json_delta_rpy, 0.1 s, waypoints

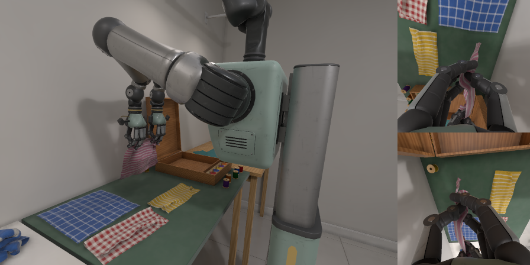R 560 -158 218, 0 0 -100, -100 -2 0, 0, tips 0 -5 139, 23 -16 138, 0 8 149, -23 -12 140. L 551 -2 221, -1 0 -100, 100 2 -1, 0, tips 0 10 140, 23 15 138, 0 -4 148, -23 12 141. Base. Camera -90 622 437, 45 -88 -16, -88 -47 5

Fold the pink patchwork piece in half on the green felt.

{"right": {"position": {"x": 31.2, "y": 5.2, "z": -10.0}, "rotation": {"roll": 0.4, "pitch": 0.0, "yaw": -0.5}, "thumb": {"thumb_x": 0.0, "thumb_y": 16.5, "thumb_z": -12.1}, "index": {"index_x": 0.0, "index_y": 0.4, "index_z": -0.4}, "middle": {"middle_x": 0.0, "middle_y": -25.4, "middle_z": -13.0}, "ring": {"ring_x": 0.0, "ring_y": -4.4, "ring_z": -2.9}}, "left": {"position": {"x": 22.4, "y": 0.5, "z": -10.0}, "rotation": {"roll": 0.0, "pitch": -0.3, "yaw": 1.0}, "thumb": {"thumb_x": 0.0, "thumb_y": -16.9, "thumb_z": -10.0}, "index": {"index_x": 0.0, "index_y": 0.1, "index_z": -0.1}, "middle": {"middle_x": 0.0, "middle_y": 21.0, "middle_z": -10.8}, "ring": {"ring_x": 0.0, "ring_y": 4.4, "ring_z": -2.8}}, "base": {"forward": -0.4, "left": 0.1, "turn_left": 0.0}}
